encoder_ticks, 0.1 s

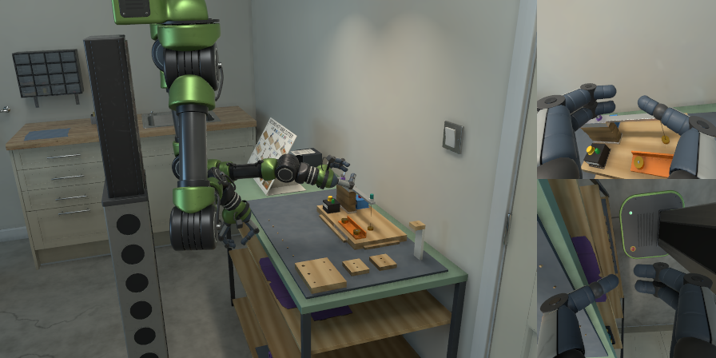R joints -75 -32 125 -38 -81 -102, 196 -43 86, 0 4 -100, -100 0 0, 19, tips 0 -18 130, 12 17 131, -12 17 131. L joints -30 -4 101 -16 -26 87, 624 40 257, 97 26 -2, 22 -87 -44, 26, tips 0 23 129, 12 -21 131, -12 -21 131. Torso joints 764. Base. Camera -46 -1343 778, 24 91 -34, 96 -27 -3
1197,1679,3476,1614,1127,887,19,0,-18,130,12,17,131,-12,17,131,1712,2007,3194,1862,1755,3040,26,0,23,129,12,-21,131,-12,-21,131,764,0,0,2048

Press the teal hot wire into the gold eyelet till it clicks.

1199,1679,3475,1616,1128,885,19,0,-18,130,12,17,130,-12,18,131,1704,1997,3211,1845,1747,3056,26,0,22,129,12,-21,131,-12,-21,131,764,0,0,2048
